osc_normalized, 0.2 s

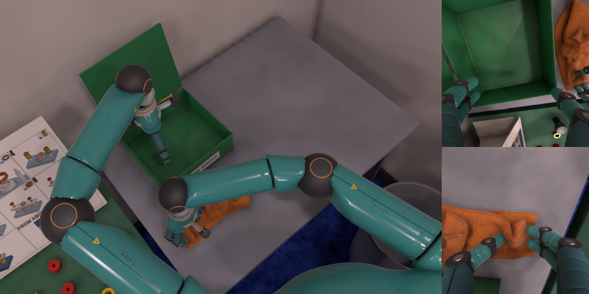R 361 280 19, 1 2 -100, -67 74 1, 32, tips 0 -25 145, 12 24 146, -12 25 146. L 565 318 152, 0 0 -100, -96 -30 0, 110, tips 0 64 146, 12 -63 147, -12 -63 147. Base. Camera 4 190 1042, 49 -3 -87, -17 -98 -6

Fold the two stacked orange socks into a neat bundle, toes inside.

[0.011, -0.012, -0.001, 0.000, 0.000, 0.000, 0.61, 0.000, 0.016, 0.002, 0.000, -0.013, 0.000, 0.000, -0.006, -0.001, 0.000, 0.000, 0.000, 0.000, 0.000, 0.000, -0.74, 0.000, 0.000, 0.000, 0.000, 0.000, 0.000, 0.000, 0.000, 0.000, 0.000, 0.000, 0.000]
